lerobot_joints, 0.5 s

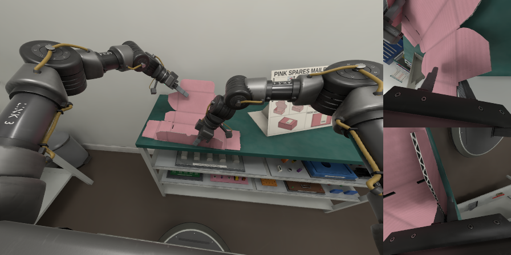R joints 101 13 -106 99 -49 15 96, 489 28 22, -10 43 -90, -99 7 14, 3. L joints 106 22 -117 60 -30 49 103, 708 108 136, 9 -72 -69, 83 43 -34, 44. Torso joints 586. Base. Head 6 46. Camera 130 9 484, 70 7 -71, 11 -99 0
{"right_j1.pos": 100.7, "right_j2.pos": 12.9, "right_j3.pos": -106.2, "right_j4.pos": 98.9, "right_j5.pos": -48.8, "right_j6.pos": 14.8, "right_j7.pos": 96.5, "right_grip.pos": 2, "left_j1.pos": 105.7, "left_j2.pos": 21.9, "left_j3.pos": -117.2, "left_j4.pos": 59.9, "left_j5.pos": -29.8, "left_j6.pos": 48.7, "left_j7.pos": 102.8, "left_grip.pos": 40, "t1.pos": 586.4, "forward.pos": 0.0, "left.pos": 0.0, "turn_left.pos": 0.0, "pan.pos": 6.1, "tilt.pos": 45.6}

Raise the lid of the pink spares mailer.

{"right_j1.pos": 100.6, "right_j2.pos": 12.7, "right_j3.pos": -106.4, "right_j4.pos": 98.5, "right_j5.pos": -48.7, "right_j6.pos": 14.9, "right_j7.pos": 95.9, "right_grip.pos": 0, "left_j1.pos": 113.5, "left_j2.pos": 25.9, "left_j3.pos": -122.1, "left_j4.pos": 73.0, "left_j5.pos": -28.9, "left_j6.pos": 49.6, "left_j7.pos": 87.2, "left_grip.pos": 30, "t1.pos": 586.2, "forward.pos": -0.1, "left.pos": 0.0, "turn_left.pos": 0.0, "pan.pos": 6.1, "tilt.pos": 45.6}
